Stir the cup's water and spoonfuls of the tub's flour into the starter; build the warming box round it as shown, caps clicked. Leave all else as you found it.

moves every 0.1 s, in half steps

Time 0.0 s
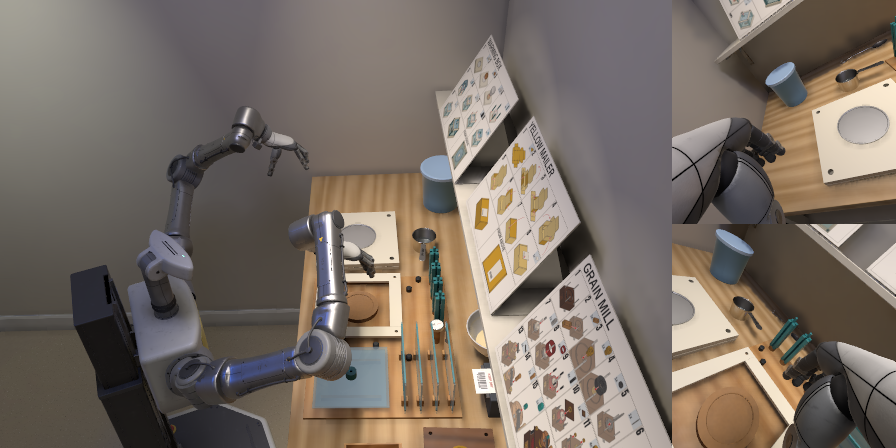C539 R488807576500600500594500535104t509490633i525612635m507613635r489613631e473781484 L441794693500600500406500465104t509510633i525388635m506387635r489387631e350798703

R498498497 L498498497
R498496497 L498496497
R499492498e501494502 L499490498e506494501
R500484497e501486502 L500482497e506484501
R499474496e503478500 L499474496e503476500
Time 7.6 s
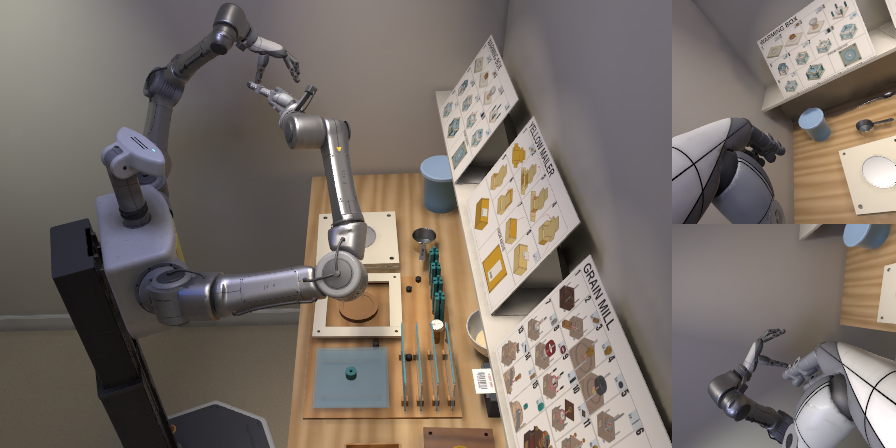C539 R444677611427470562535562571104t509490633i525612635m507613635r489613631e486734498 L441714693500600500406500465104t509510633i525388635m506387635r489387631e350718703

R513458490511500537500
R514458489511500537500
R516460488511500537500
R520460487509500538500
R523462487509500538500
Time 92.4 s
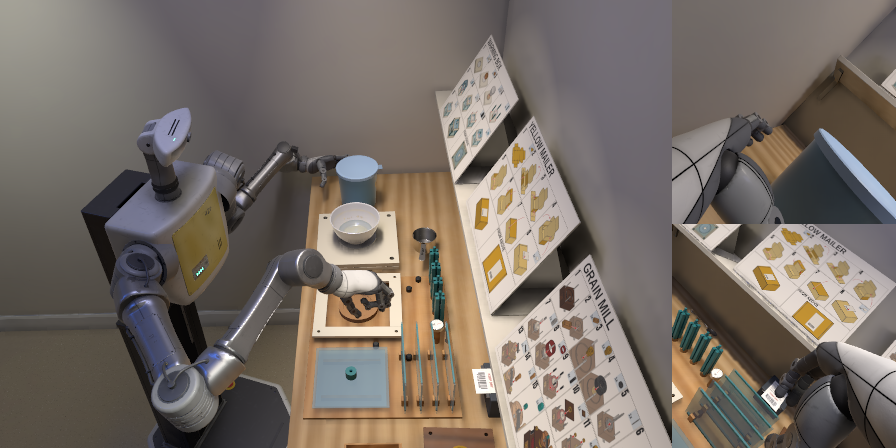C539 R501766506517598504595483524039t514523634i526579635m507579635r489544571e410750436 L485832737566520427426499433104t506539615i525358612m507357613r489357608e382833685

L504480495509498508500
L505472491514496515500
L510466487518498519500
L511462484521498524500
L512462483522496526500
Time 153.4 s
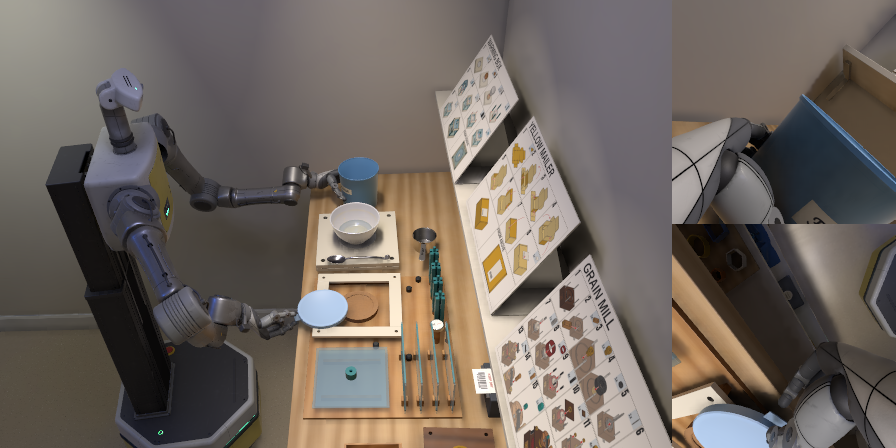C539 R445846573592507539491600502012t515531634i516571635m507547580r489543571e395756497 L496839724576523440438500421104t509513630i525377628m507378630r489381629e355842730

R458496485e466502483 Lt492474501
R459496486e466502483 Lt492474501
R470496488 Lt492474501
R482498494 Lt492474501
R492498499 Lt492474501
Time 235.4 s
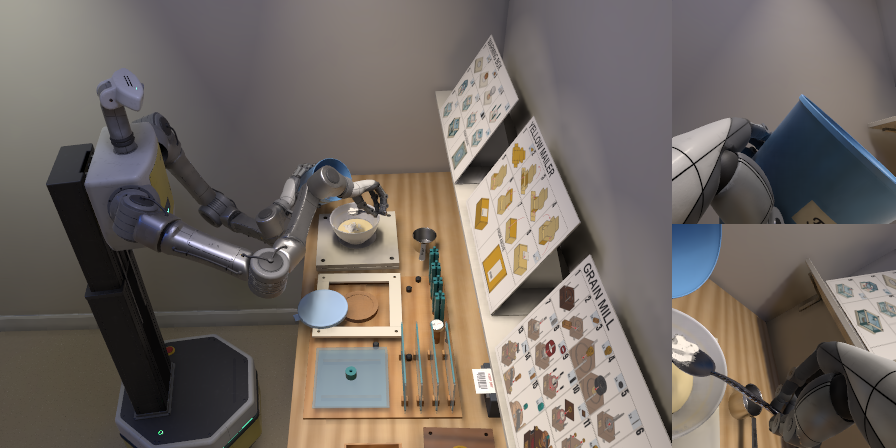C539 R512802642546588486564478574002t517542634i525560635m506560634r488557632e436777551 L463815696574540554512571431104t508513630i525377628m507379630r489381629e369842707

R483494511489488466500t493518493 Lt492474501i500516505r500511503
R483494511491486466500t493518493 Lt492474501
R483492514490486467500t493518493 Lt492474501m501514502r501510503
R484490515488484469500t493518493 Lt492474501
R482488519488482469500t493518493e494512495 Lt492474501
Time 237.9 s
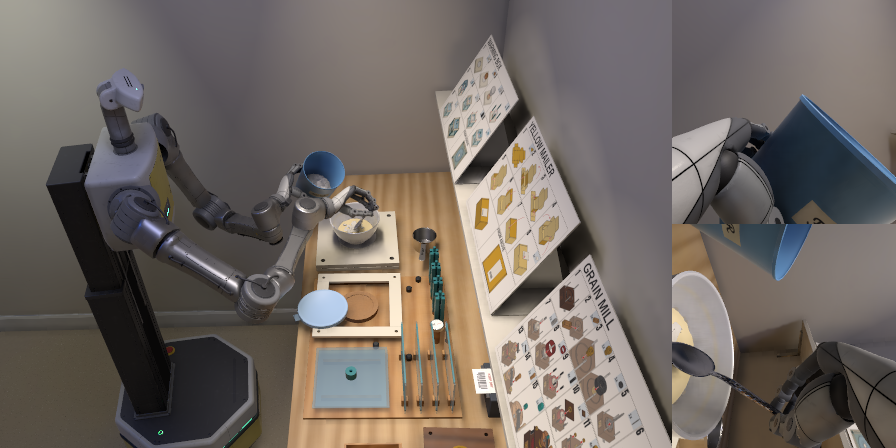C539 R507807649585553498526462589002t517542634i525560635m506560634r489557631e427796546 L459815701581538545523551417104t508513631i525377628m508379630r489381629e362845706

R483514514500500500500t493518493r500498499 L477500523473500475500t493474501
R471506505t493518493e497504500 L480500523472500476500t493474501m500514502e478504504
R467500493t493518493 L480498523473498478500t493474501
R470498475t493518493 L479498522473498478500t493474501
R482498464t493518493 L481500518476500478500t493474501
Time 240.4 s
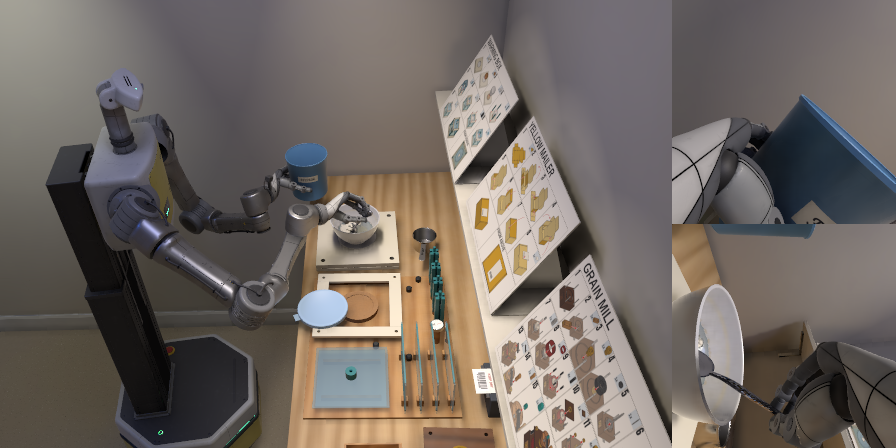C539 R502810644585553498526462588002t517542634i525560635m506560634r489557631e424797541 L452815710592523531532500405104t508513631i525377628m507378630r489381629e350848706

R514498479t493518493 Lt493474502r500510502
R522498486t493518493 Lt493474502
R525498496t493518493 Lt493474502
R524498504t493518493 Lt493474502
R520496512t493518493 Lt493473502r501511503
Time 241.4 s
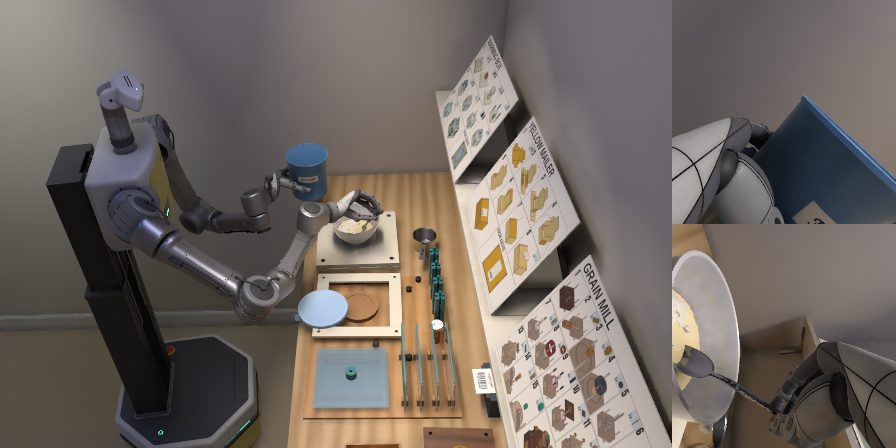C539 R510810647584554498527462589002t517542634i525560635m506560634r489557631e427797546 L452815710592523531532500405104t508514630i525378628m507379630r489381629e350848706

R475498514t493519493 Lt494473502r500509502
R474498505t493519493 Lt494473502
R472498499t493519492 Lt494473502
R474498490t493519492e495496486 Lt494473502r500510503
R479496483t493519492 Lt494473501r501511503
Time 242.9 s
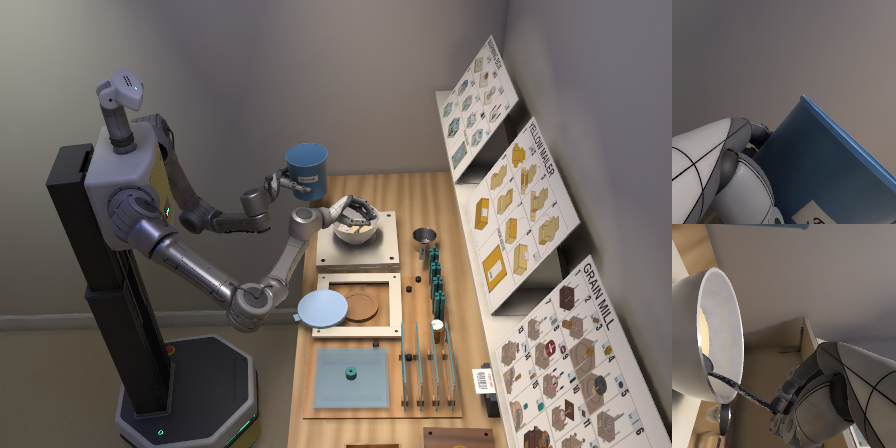C539 R505810641584554498526462588002t517542633i525560635m506560634r488558631e423796539 L452815710592523531532500405104t508513630i525377628m507379630r489381629e350848706

Rt493518493 Lt494474502r501510502
Rt493519493 Lt494474502
Rt493519493 Lt494474502
Rt493519493 Lt494474501
Rt493519493 Lt494474501r500510503
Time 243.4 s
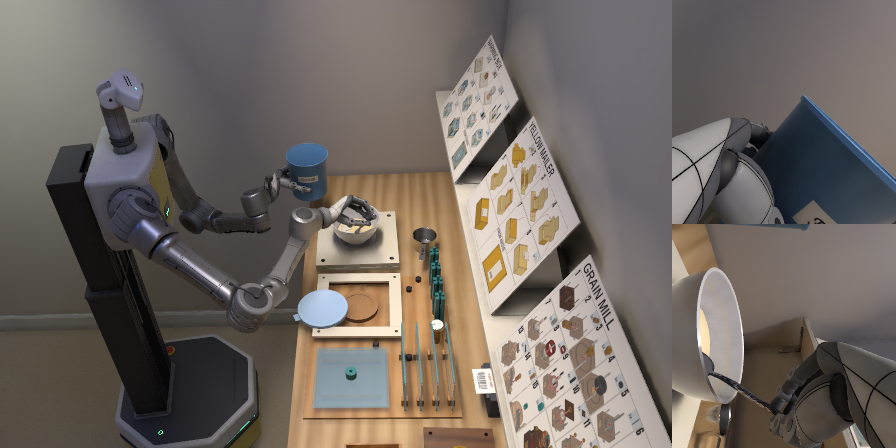C539 R505810641584554498526462588002t517542634i525560635m506560633r488557631e423796539 L452815710592523531532500405104t508513630i525377628m507379630r489381629e350848706

Rt493519493 Lt494474501
Rt493519493 Lt494474502
Rt493519493 Lt494474502
Rt493519493 Lt494474502
Rt493519493 Lt494474502
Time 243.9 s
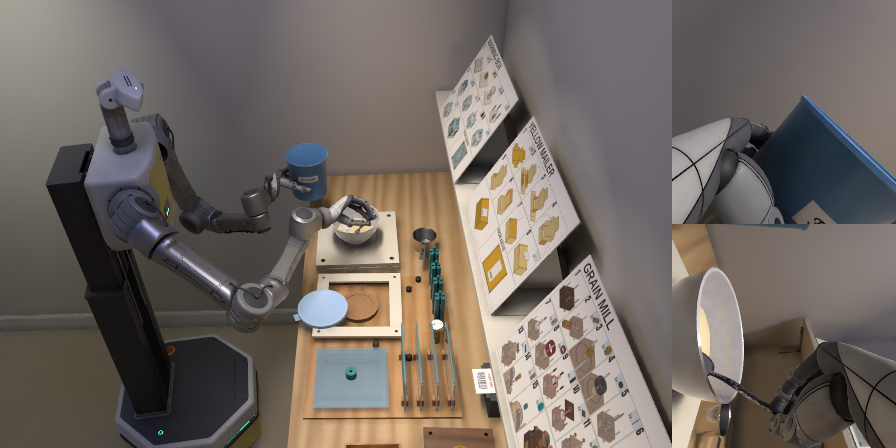C539 R505810641584554498526462588002t517542634i525560635m506560633r488557631e423796539 L452815710592523531532500405104t508513630i525377628m507379630r489381629e350848706

R503498500t493519493 Lt494474502
R516498498t493519492 Lt494474502
R524496502t493519492 Lt494474502
R526496510t493519492 Lt494474502r500509502
R522498518t493519493 Lt494474502
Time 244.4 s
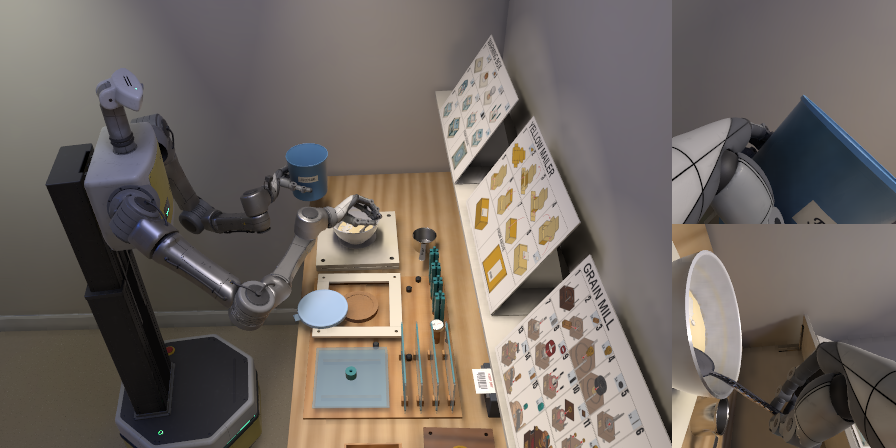C539 R510810641584554498526462589002t517542634i525560635m506560633r488557631e424796541 L452815710592523531532500405104t508513630i525378628m507379630r489381629e350848706

R514498527t493519493 Lt494474502
R503496533t493519493 Lt494474502r501510503
R491496535t493519493 Lt494474502r501511503
R481498530t493519492e510502523 Lt494474502
R472496522t493519492 Lt494474502r500510503
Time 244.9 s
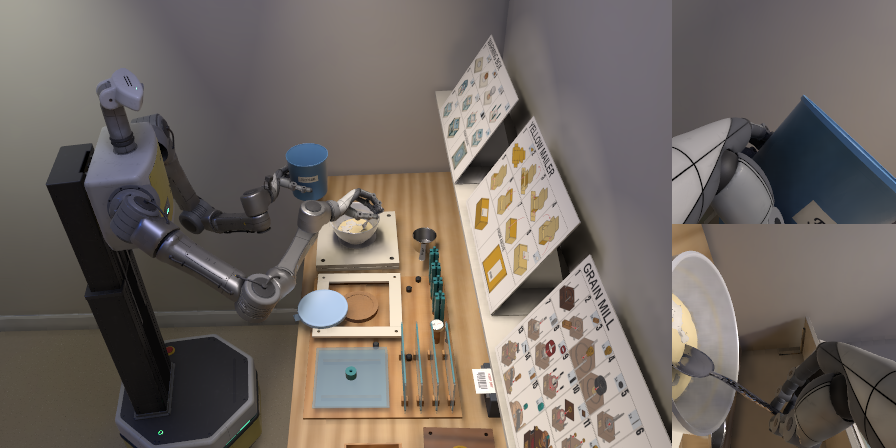C539 R510810649584554498527462588002t517542634i525560635m506560633r488557631e427796548 L452815710592523531532500405104t508514630i525378628m507379630r489381629e350848706

R464496513t493519492 L497498500t494474502i499516504
R460496501t493519493 Lt494474502
R461498489t493519493 Lt494474502r500509502
R469498476t493519493 Lt494474502
R479498466t493519492 Lt494474502r501509502
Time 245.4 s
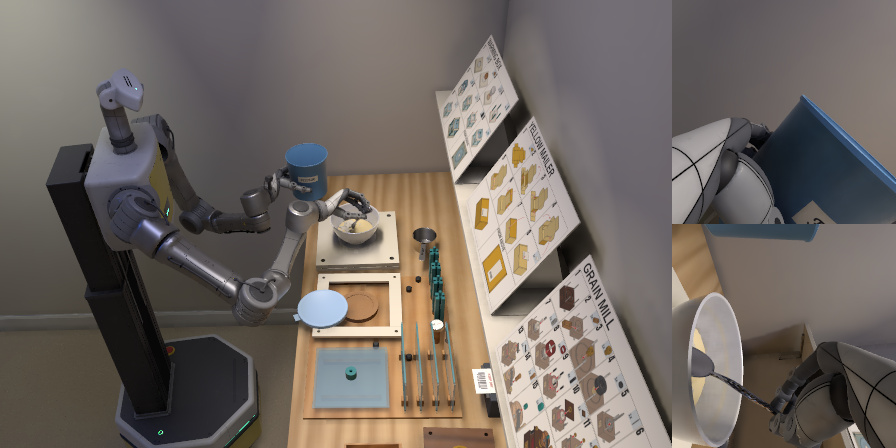C539 R501810648585553498526462589002t517542634i525560635m506560633r488557631e425798544 L452815710592523531532500405104t508514630i525378628m507379630r489381629e350848706

R491498462t493519492 Lt494474502r501510503
R503500462t493519492 Lt494474502r501511503
R517498466t493519493 Lt494474502
R530498474t493519493e502484486 Lt494473502r500509502
R537498486t493519493 Lt494473502
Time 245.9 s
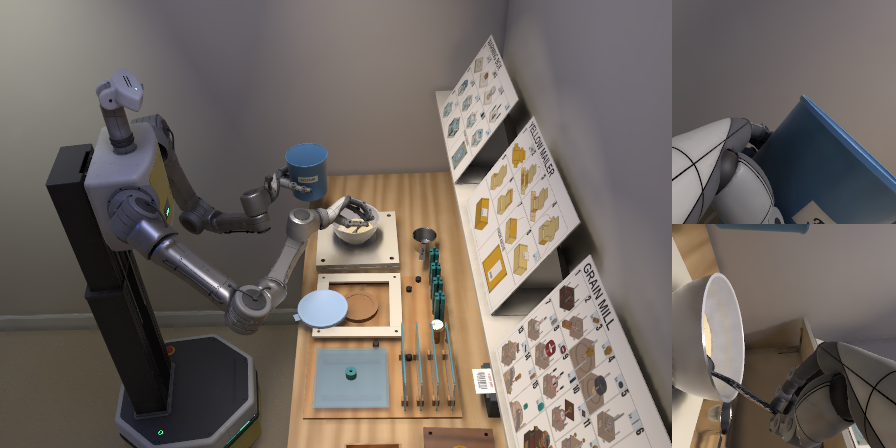C539 R503810640584554498526462588002t517542634i525560635m506560633r488557631e422796537 L452815710592523531532500405104t508514630i525378628m507379630r489381629e350848706

R538496501t493519492 Lt494473502
R535496516t493519492 Lt494474502r501511503
R526498528t493519492 Lt494474502
R515496539t493519492 Lt494474502
R504496540t493519493 Lt494473502
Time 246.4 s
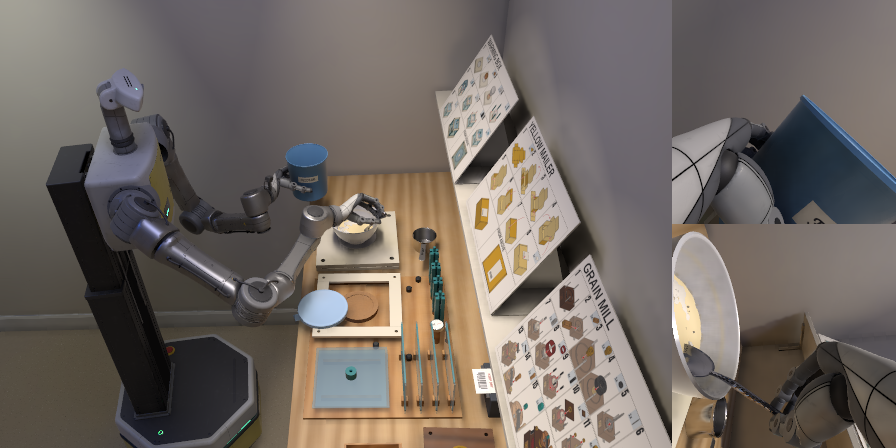C539 R513810644584554498526462589002t517542634i525560635m506560633r488557631e426795544 L452815710592523531532500405104t508514630i525378628m507379630r489381629e350848706

R488498540t493519493 Lt494473502r500510503
R474498535t493519493 Lt494473502
R464496525t493519492 Lt494474502
R459496512t493519492e498502501 Lt494474502r501509502
R458498498t493519492m500498499 Lt494474502
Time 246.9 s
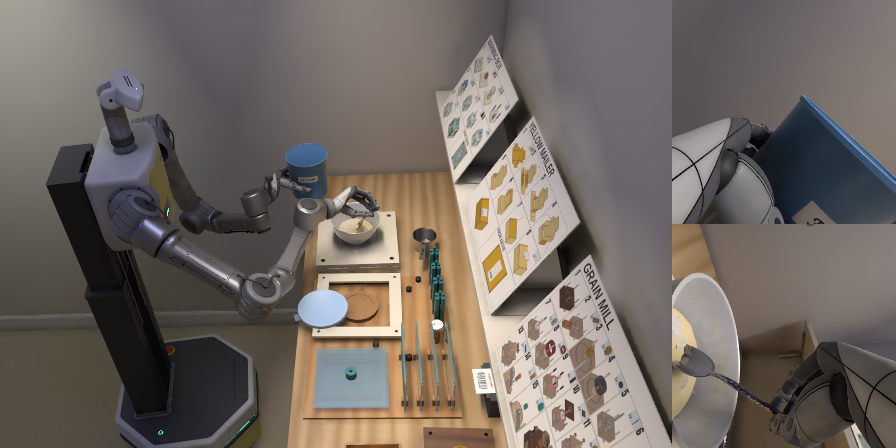C539 R506810652584554498526462588002t517542634i525560635m506560633r488557631e427797549 L452815710592523531532500405104t508514630i525378628m507379630r489381629e350848706

R462498484t493519492 Lt494474502
R472498474t493519492 Lt494474502r500510503
R484498467t493519493 Lt494474502r500511503
R495498464t493519493 Lt494473502
R506498465t493519493 Lt494473502r501510503
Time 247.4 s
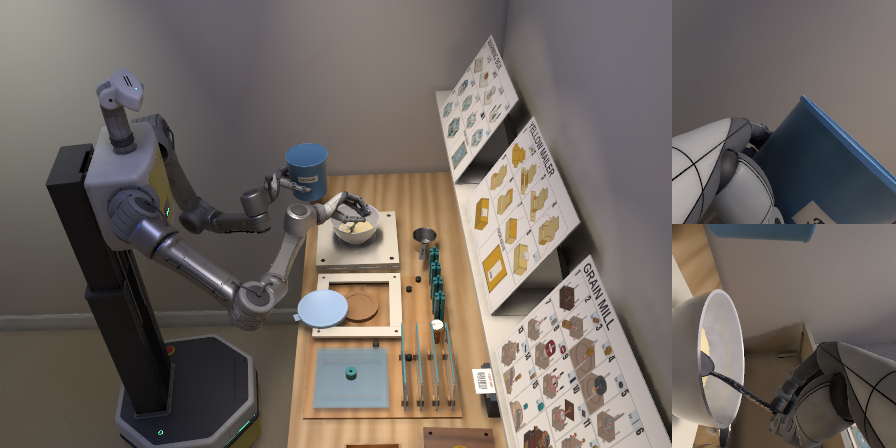C539 R501810644585553498526462588002t517542634i525560635m506560633r488557631e423798541 L452815710592523531532500405104t508514630i525378628m507379630r489381629e350848706

R516498472t493519492 Lt494473502
R525498480t493519492 Lt494473502
R529498492t493519492 Lt494474502r500509502
R531496504t493519493 Lt494474502
R527496515t493519493e517492522 Lt494474502
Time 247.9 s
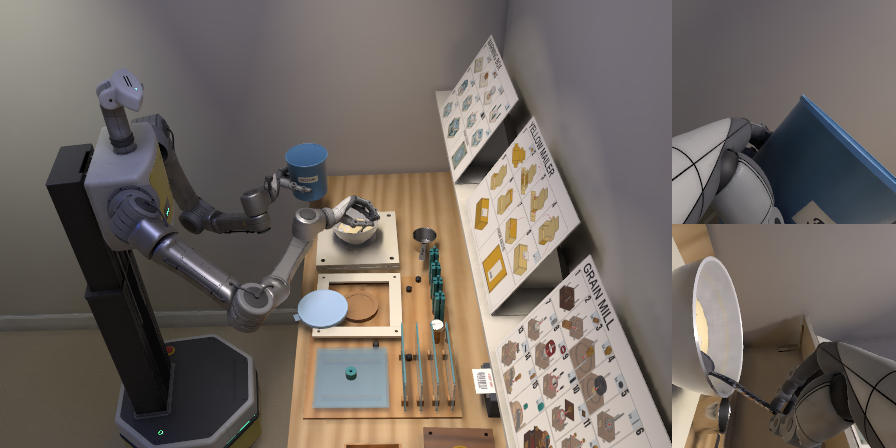C539 R508810640584554498526462589002t517542634i525560635m506560633r488557631e423796540 L452815710592523531532500405104t508514630i525378628m507379630r489381629e350848706

R518496524t493519493 Lt494474502r501510503
R509496528t493519492 Lt494473502
R498498530t493519492 Lt494473502
R488498527t493519492 Lt494474502r500509502
R482496522t493519492 Lt494474502
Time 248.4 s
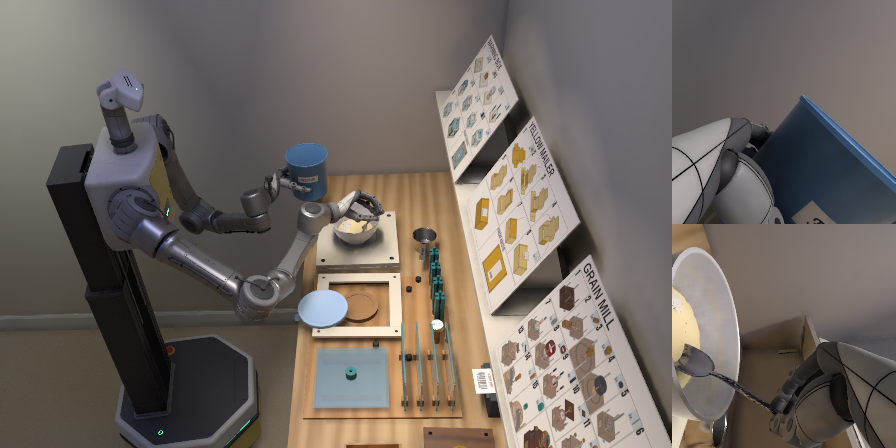C539 R510810647584554498527462588002t517542634i525560635m506560633r488557631e427796546 L452815710592523531532500405104t508514630i525378628m507379630r489381629e350848706

R475498517t493519493 Lt494474502i500517505
R471498508t493519493 Lt494473502r501510503
R470498498t493519493 Lt494473502r501511503
R474498490t493519492 Lt494473502
R479498483t493519492 Lt494474502r500509503
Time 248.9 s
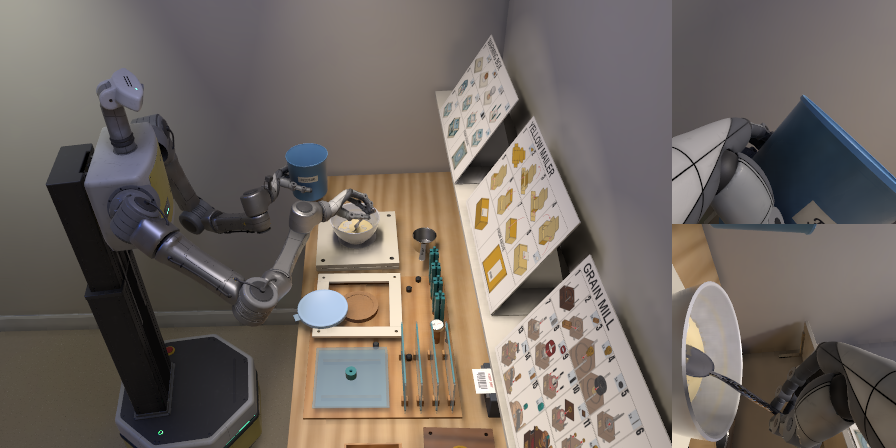C539 R504810649584553498526462589002t517542634i525560635m506560633r488557631e425798545 L452815710592523531532500405104t508514630i525378628m507379630r489381629e350848706

R486496478t493519492 Lt494474502
R494498476t493519492e494490479 Lt494474502
R501498479t493519492 Lt494474502
R501498489t493519492 Lt494474502
R498498497t493519493 Lt494474502
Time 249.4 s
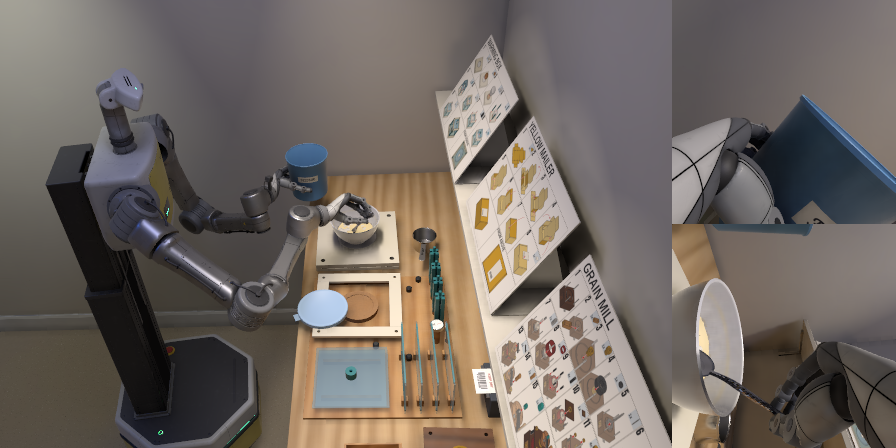C539 R503810643584553498526462588002t517542634i525560635m506560633r488557631e424797540 L452815710592523531532500405104t508514630i525378628m507379630r489381629e350848706

Rt493519493 Lt494474502
Rt493519493 Lt494474502i499517505
Rt493519492 Lt494474502
Rt493519492 Lt494474502
Rt493519492 Lt494474502
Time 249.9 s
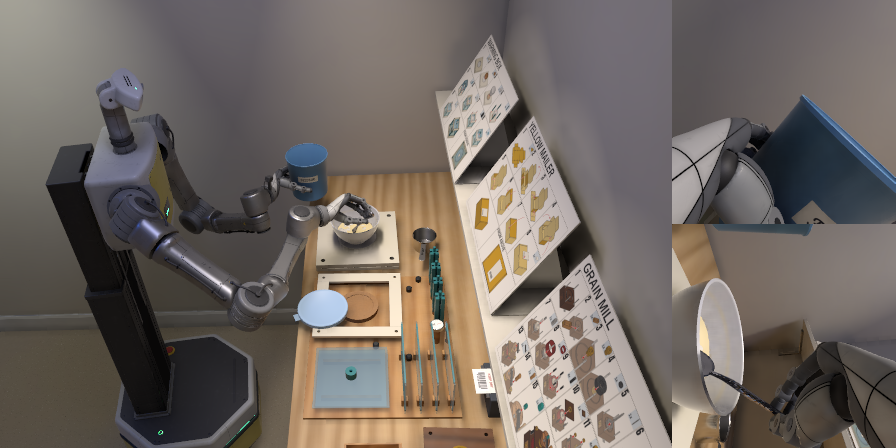C539 R503810643584554498526462588002t517542634i525560635m506560633r488557631e423797540 L452815710592523531532500405104t508514630i525378628m507379630r489381629e350848706

Rt493519492 Lt494474502
Rt493519492 Lt494474502
R504498495t493519493 Lt494474502
R513498487t493519493 Lt494474502
R520498487t493519493 Lt494474502
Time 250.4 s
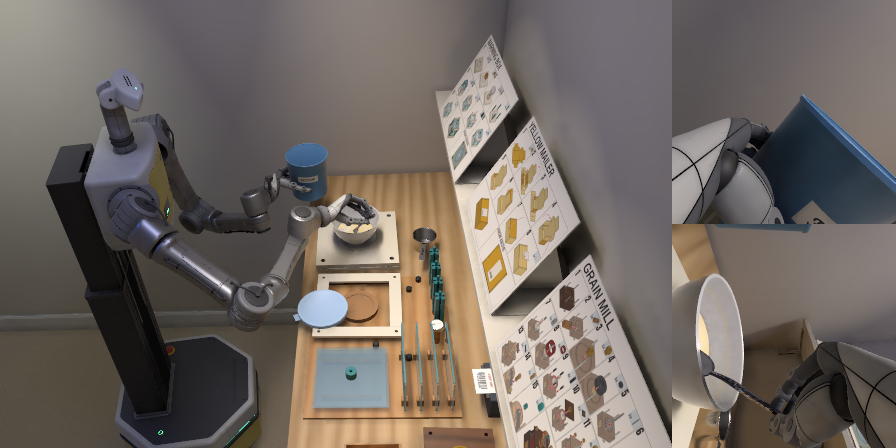C539 R504810642584553498526462589002t517542634i525560635m506560633r488557631e423796539 L452815710592523531532500405104t508514630i525378628m507379630r489381629e350848706

R522498496t493519492 Lt494474502
R522496506t493519492 Lt494474502
R519496515t493519492 Lt494474502
R513496520t493519492 Lt494474502
R507496525t493519492 Lt494474502r501509502
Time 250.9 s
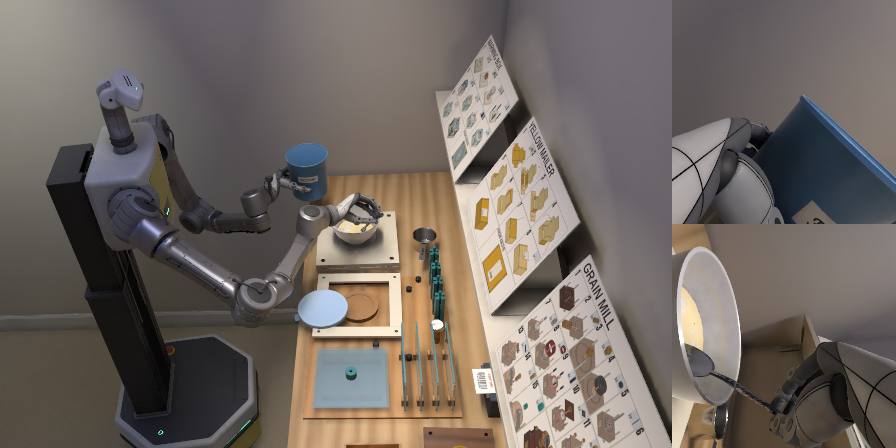C539 R510810644584554498527462589002t517542634i525560635m506560633r488557631e425796543 L452815710592523531532500405104t508514630i525378628m507379630r489381629e350848706

R496498528t493519493 Lt494474502
R488498527t493519493 Lt494474502
R479498522t493519493 Lt494474502
R474496515t493519492 Lt494474502
R469498506t493519492 Lt494474502
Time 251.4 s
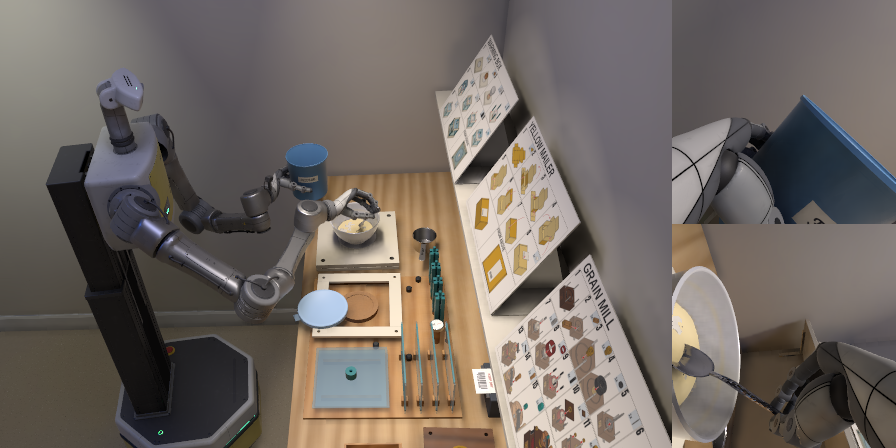C539 R507810650584553498527462588002t517542634i525560635m506560633r488557631e427797547 L452815710592523531532500405104t508514630i525378628m507379630r489381629e350848706

R466498496t493519492e495502491 Lt494474502
R471498485t493519492e492498481 Lt494474502
R477496477t493519492 Lt494474502
R485498471t493519493 Lt494474502
R496498465t493519493 Lt495474502
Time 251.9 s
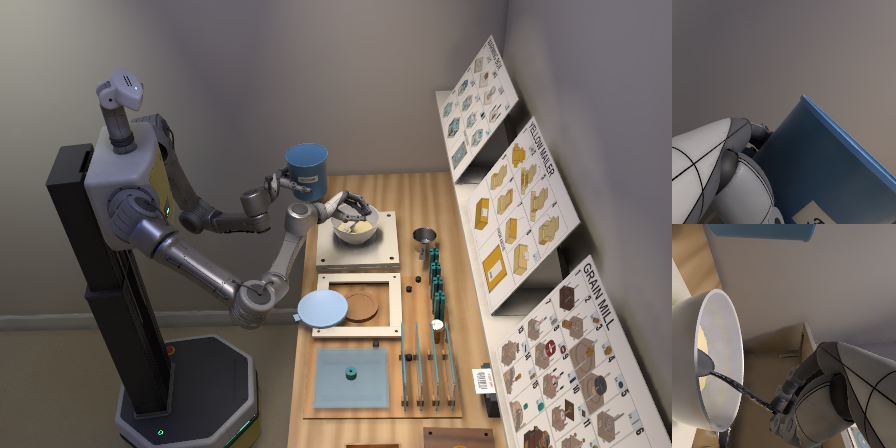C539 R501810645585553498526462588002t517542634i525560635m506560633r488557631e424797542 L452815710592523531532500405104t508514630i525378628m507379630r489381629e350848706

R508498468t493519493 Lt495474502
R519498472t493519492 Lt495474502
R529498482t493519492 Lt495474502
R534498494t493519492 Lt495474502r500509502
R533496507t493519492 Lt495474502
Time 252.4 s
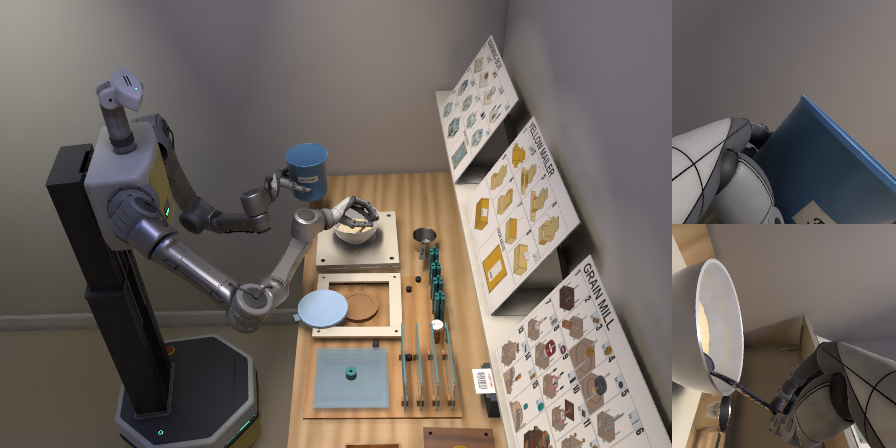C539 R507810639584554498526462589002t517542634i525560635m506560633r488557631e423796538 L452815710592523531532500405104t508514630i525378628m507379630r489381629e350848706

R530496519t493519492 Lt495474502
R521496530t493519493 Lt495474502r500511503
R511496537t493519493e520498535 Lt495474502
R496496541t493519493e516500533 Lt495474502
R484498538t493519492e511504530 Lt495474502
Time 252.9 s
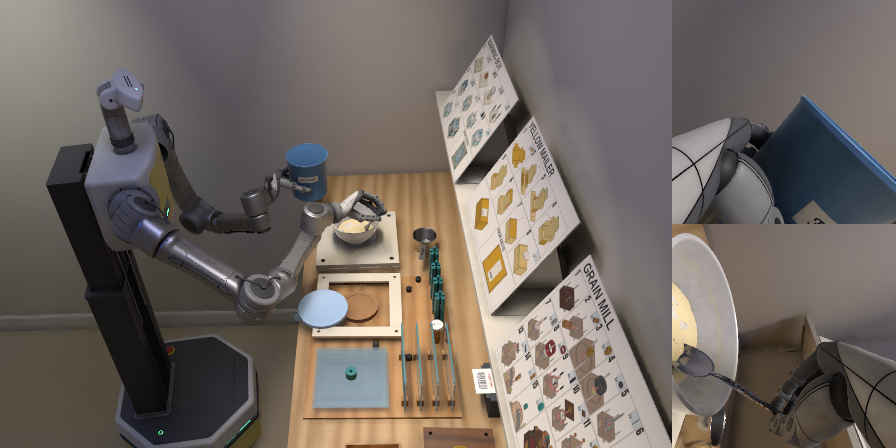C539 R513810647584554498527462588002t517542634i525560635m506560633r488557631e427795547 L452815710592523531532500405104t508514630i525378628m507379630r489381629e350848706

R471498531t493519492 Lt495474502
R460498521t493519492 Lt495474502r501510503
R456496506t493519492 Lt495474502
R457496493t493519492r501498499 Lt495474502
R463498478t493519493 Lt495474502r500509502
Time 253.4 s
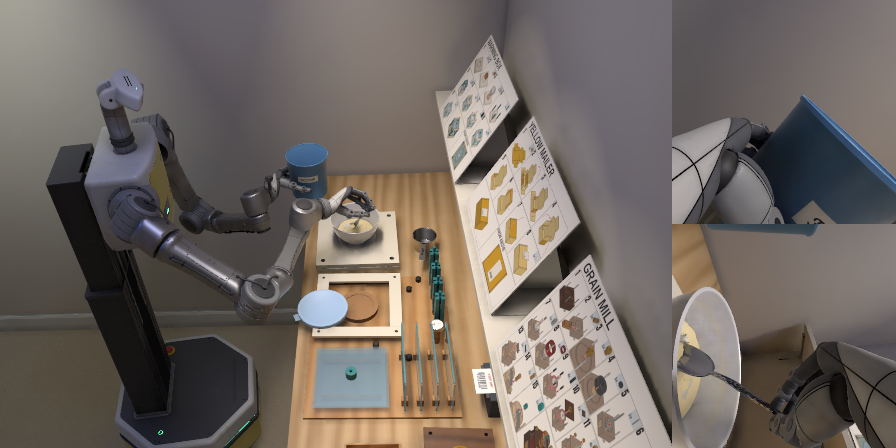C539 R503810651585553498526462589002t517542634i525560635m506560633r488557631e426798547 L452815710592523531532500405104t508514630i525378628m507379630r489381629e350848706

R473500468t493519493 Lt495474502
R488498461t493519493 Lt495474502
R498498458t493519492 Lt495474502r501510503
R513498462t493519492 Lt495474502r501511503
R525498470t493519492e499484483 Lt495474502
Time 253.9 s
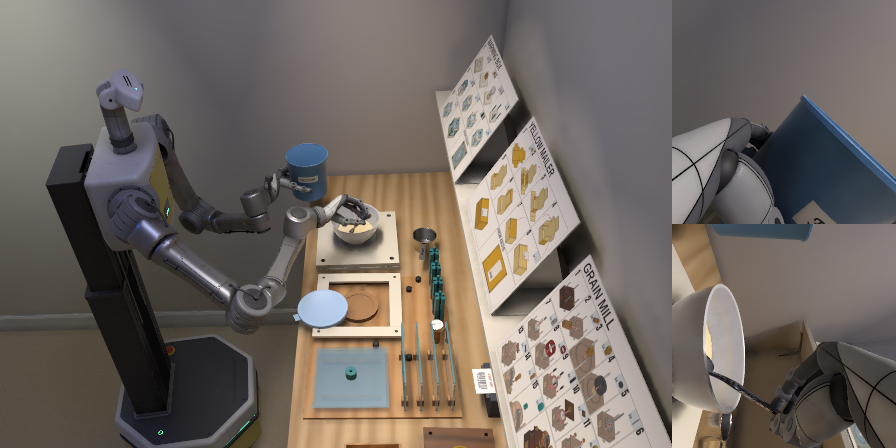C539 R501810641585553498526462588002t517542634i525560635m506560633r489558631e422797538 L452815710592523531532500405104t508514630i525378628m507379630r489381629e350848706

R533498484t493519492 Lt495474502r500510503
R538498496t493519493 Lt495474502
R533496510t493519493 Lt495474502
R529496521t493519493 Lt495474502r501509502
R519496531t493519492 Lt495474502
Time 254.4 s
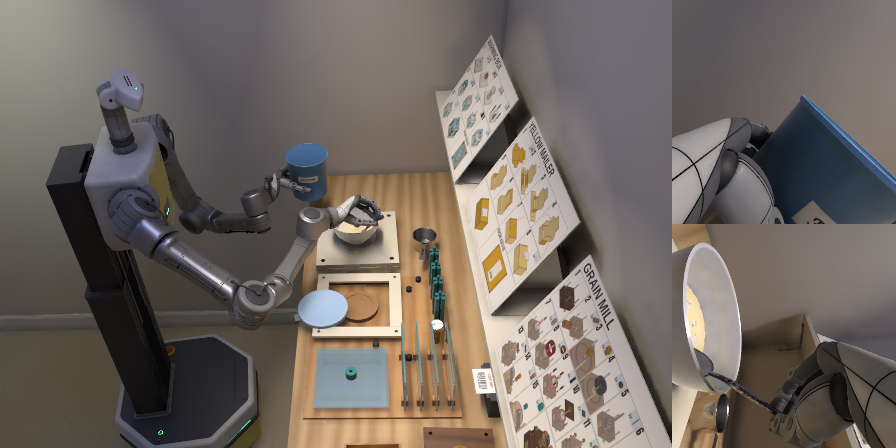C539 R511810641584554498527462588002t517542634i525560635m506560633r489558631e425795541 L452815710592523531532500405104t508514630i525378628m507379630r489381629e350848706

R507496538t493519492 Lt495474502
R494496538t493519492 Lt495474502r500510503
R482498532t493519492 Lt495474502
R473498524t493519493 Lt495474502
R465498514t493519493e501502504 Lt495474502r501509502
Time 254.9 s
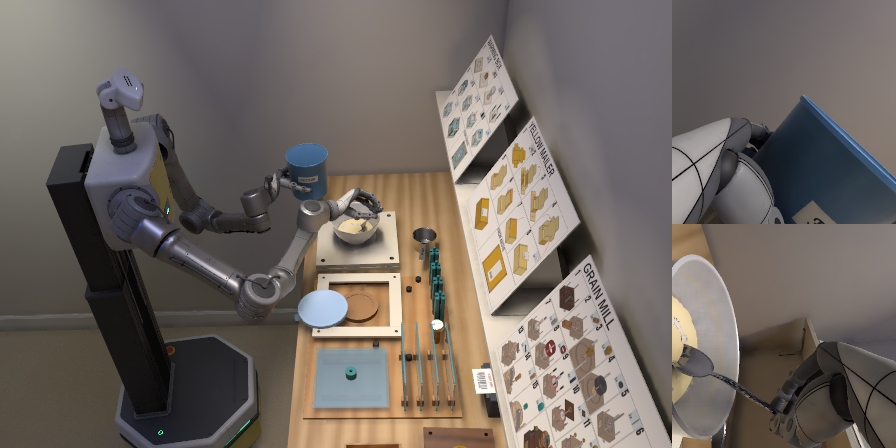C539 R509810650584554498527462589002t517542634i525560635m506560633r489558631e427797548 L452815710592523531532500405104t508514630i525378628m507379630r489381629e350848706

R464498503t493519493 Lt495474502
R467496493t493519492 Lt495474502
R477498493t493519492 Lt495474502r500510503
Rt493519492 Lt495474502r500511503
Rt493519492 Lt495474502
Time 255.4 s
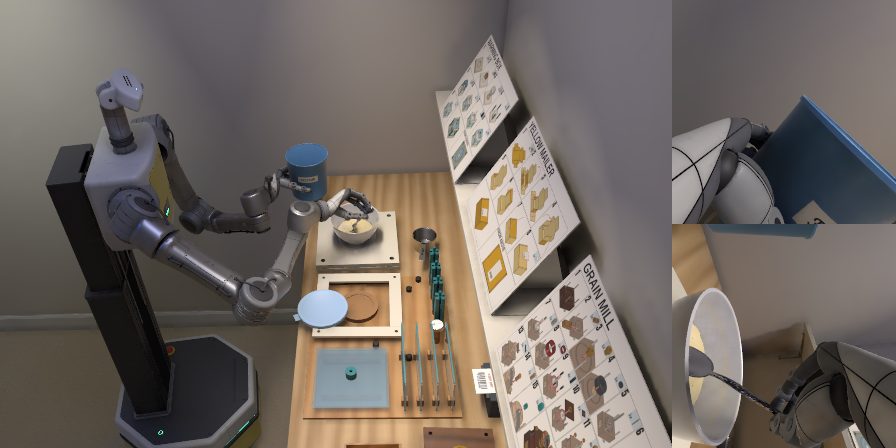C539 R503810649585553498526462588002t517542634i525560635m506560633r489558631e426798546 L451815710592523531532500405104t508514630i525378628m507379630r489381629e350848706

Rt493519493 Lt495474502r501510503
Rt493519493 Lt495474502
R497496500t493519493 Lt495474502
Rt493519492 Lt495474502r500509502
Rt493519492 Lt495474502
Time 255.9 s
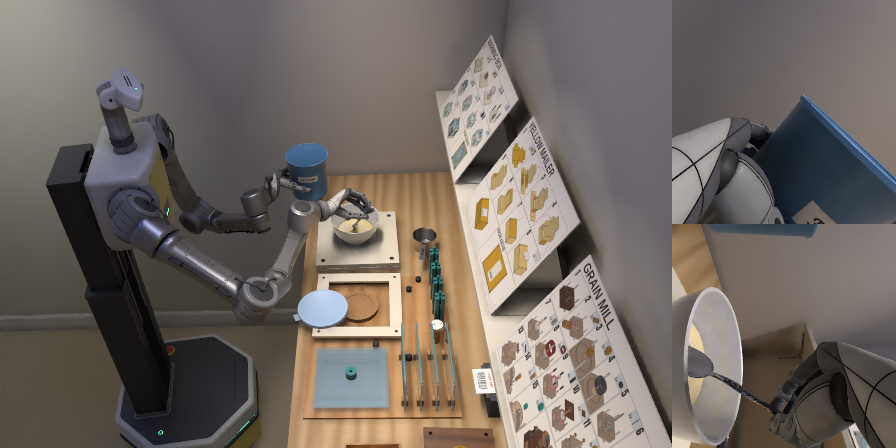C539 R503810649584554498526462588002t517542634i525560635m506560633r489558631e426797546 L452815710592523531532500405104t508514630i525378628m507379630r489381629e350848706

R497498500t493519492 Lt495474502
R493498491t493519492 Lt495474502m499515503r501510503
R486498478t493519493 Lt495474502r501511503
R491496472t493519493 Lt495474502r501510503
R499496470t493519493 Lt495473502m500514502r500509502
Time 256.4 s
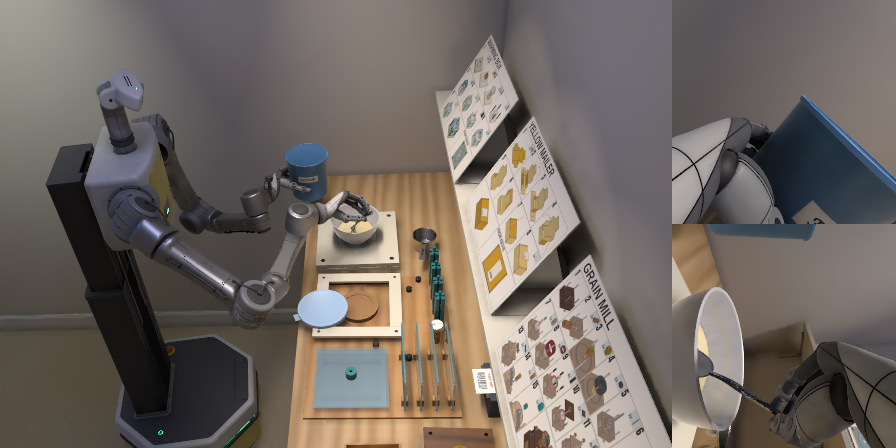C539 R502810645585553498526462588002t517542634i525560635m506560633r489558631e424797542 L452815710592523531532500405104t508514630i525378628m507379631r489381629e350848706

R509498475t493519492 Lt495473502
R516500482t493519492 Lt494474502
R523498487t493519492 Lt494474502r501510503
R525498496t493519492 Lt494474502r501511503
R522496508t493519493 Lt494473502
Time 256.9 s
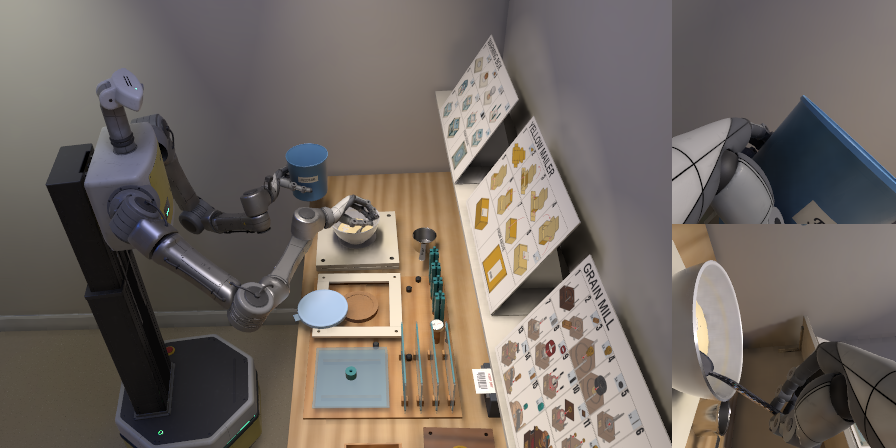C539 R507810641584554498526462589002t517542634i525560635m506560633r489558631e424796540 L452815710592523531532500405104t508514630i525378628m507379631r489381629e350848706

R518496516t493519493 Lt494473502r501509502
R512496521t493519493 Lt494473502
R506498524t493519492 Lt494473502
R496498524t493519492e512498521 Lt494473502r500510503
R487496523t493519492 Lt494474502
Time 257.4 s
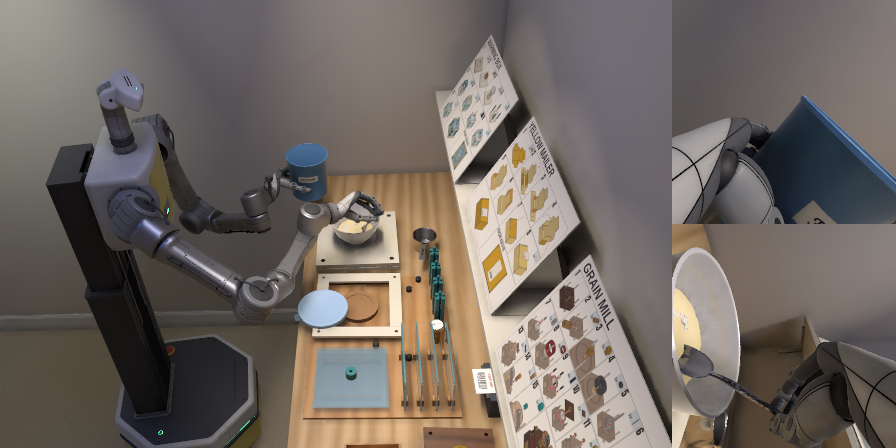C539 R510810646584554498527462588002t517542634i525560635m506560633r489558631e426796545 L452815710592523531532500405104t508514630i525378628m507379631r489381629e350848706

R480496520t493519492 Lt494473502
R475498514t493519493 Lt494473502r501509502
R472498504t493519493 Lt494473502
R472496496t493519493 Lt494473502
R476498486t493519492 Lt494473502r500510503
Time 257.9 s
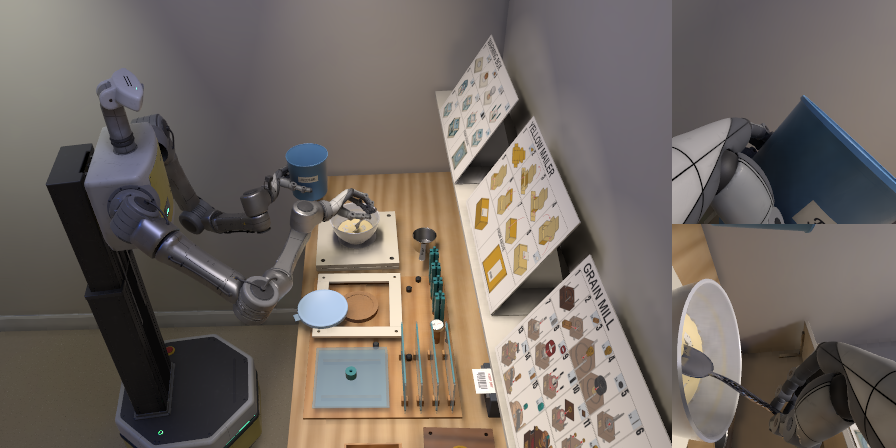C539 R504810649584553498526462588002t517542634i525560635m506560633r489558631e426797546 L452815710592523531532500405104t508514630i525378628m507379631r489381629e350848706

R480498480t493519492 Lt494473502
R489498476t493519492 Lt494473502
R498498474t493519492 Lt494473502r501509502
R506498475t493519493 Lt494473502
R514498479t493519493 Lt494473502
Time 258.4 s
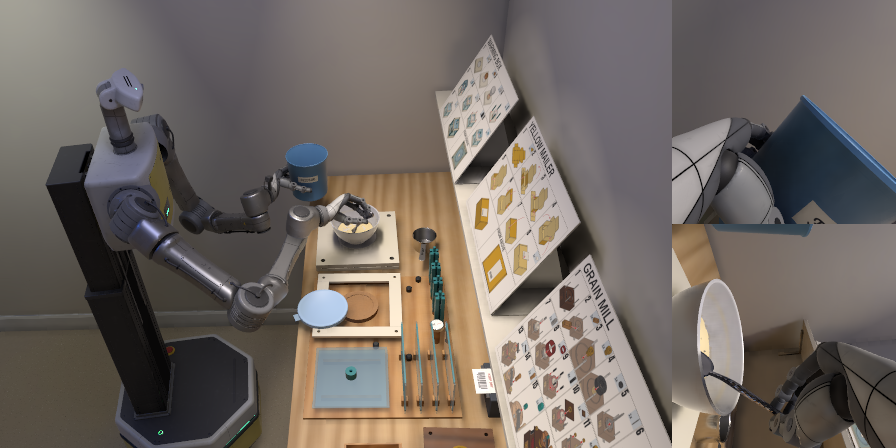C539 R503810642584553498526462588002t517542634i525560635m506560633r489558631e423797540 L452815710592523531532500405104t508514630i525378628m507379631r489381629e350848706

R522498486t493519493 Lt494473502
R526498495t493519492 Lt494473502r500510503
R526496505t493519492 Lt494473502
R524496514t493519492 Lt494473502
R518496524t493519492e516494528 Lt494473502r501509502
